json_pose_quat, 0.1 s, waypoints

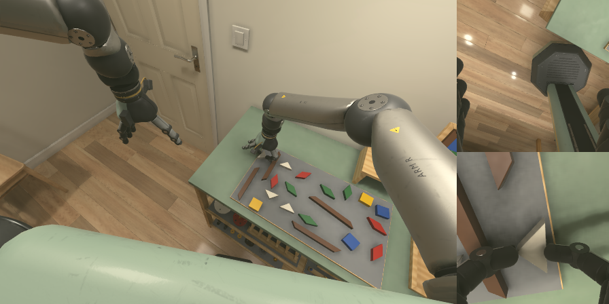R 619 -59 32, 0 1 -100, 52 85 1, 22, tips 0 -22 129, 23 93 137, 0 18 130, -23 93 137. L 427 289 321, 0 0 -100, 0 -100 0, 126, tips 0 76 145, 23 -74 147, 0 -74 147, -23 -74 147. Base. Camera 128 14 731, 57 10 -82, 17 -99 0
{"right": {"position": [0.619, -0.059, 0.032], "rotation": [0.001, -0.271, -0.963, -0.003], "gripper": 0.022, "thumb": [0.000, -0.022, 0.129], "index": [0.023, 0.093, 0.137], "middle": [0.000, 0.018, 0.130], "ring": [-0.023, 0.093, 0.137]}, "left": {"position": [0.427, 0.289, 0.321], "rotation": [0.001, 1.000, 0.000, -0.001], "gripper": 0.126, "thumb": [0.000, 0.076, 0.145], "index": [0.023, -0.074, 0.147], "middle": [0.000, -0.074, 0.147], "ring": [-0.023, -0.074, 0.147]}, "base": [0.000, 0.000, 0.000]}

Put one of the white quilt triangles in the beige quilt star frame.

{"right": {"position": [0.616, -0.063, 0.051], "rotation": [-0.003, -0.271, -0.963, -0.005], "gripper": 0.007, "thumb": [0.000, -0.019, 0.127], "index": [0.023, 0.092, 0.138], "middle": [0.000, 0.012, 0.128], "ring": [-0.023, 0.092, 0.138]}, "left": {"position": [0.427, 0.288, 0.321], "rotation": [0.000, 1.000, 0.000, -0.001]}, "base": [0.000, 0.000, 0.001]}
